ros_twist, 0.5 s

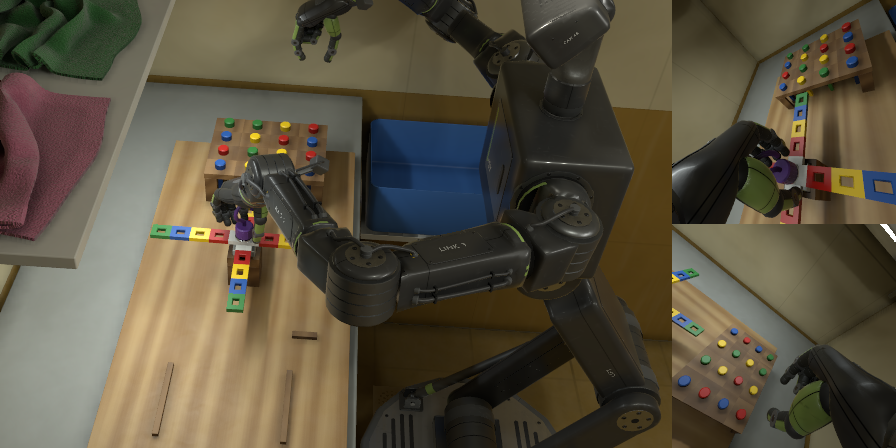R 420 -354 279, 0 0 -100, 100 0 0, 21, tips 15 21 125, 15 72 125, 6 43 74, -10 40 66, -21 39 59. L 515 6 139, 1 2 -100, -54 84 1, 44, tips 15 -18 124, 21 -76 125, 4 -79 125, -13 -75 122, -27 -77 109. Base. Camera 388 1103 1161, -2 -74 -67, -100 -3 6

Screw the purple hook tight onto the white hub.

right_twist: {linear: {x: 0.000, y: 0.001, z: 0.000}, angular: {x: 0.00, y: 0.00, z: 0.00}}
right_gripper: {position: 0.021}
right_thumb: {thumb_x: 0.000, thumb_y: 0.000, thumb_z: 0.000}
right_index: {index_x: 0.000, index_y: 0.000, index_z: 0.000}
right_middle: {middle_x: 0.000, middle_y: 0.000, middle_z: 0.000}
right_ring: {ring_x: 0.000, ring_y: 0.000, ring_z: 0.000}
right_little: {little_x: 0.000, little_y: 0.000, little_z: 0.000}
left_twist: {linear: {x: 0.004, y: -0.006, z: 0.001}, angular: {x: -0.02, y: -0.03, z: 1.67}}
left_gripper: {position: 0.042}
left_thumb: {thumb_x: 0.000, thumb_y: 0.000, thumb_z: 0.000}
left_index: {index_x: 0.000, index_y: 0.000, index_z: 0.000}
left_middle: {middle_x: 0.000, middle_y: 0.002, middle_z: 0.000}
left_ring: {ring_x: 0.000, ring_y: -0.002, ring_z: 0.000}
left_little: {little_x: 0.000, little_y: 0.000, little_z: 0.000}
cmd_vel: {linear: {x: 0.000, y: 0.000}, angular: {z: 0.000}}
